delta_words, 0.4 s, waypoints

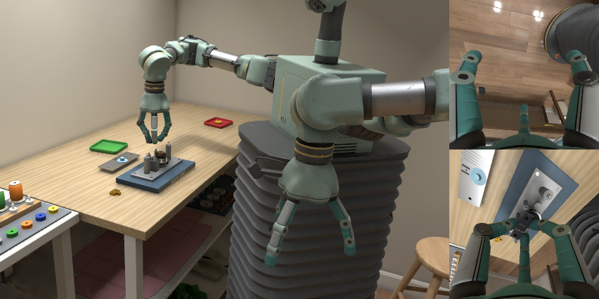R -193 430 1211, 0 100 -1, 92 0 -38, 21, tips 0 -21 147, 14 10 146, -15 10 145. L 153 379 596, 0 100 0, -29 0 96, 142, tips 0 82 147, 71 -41 147, -71 -41 147. Base. Camera 555, 2 35 94, 100 -6 0

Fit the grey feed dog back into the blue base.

R down 21 away 1 tipaway 0 close 15t500505498i499497499m500498499 L near 1 tipaway 0 B500500500
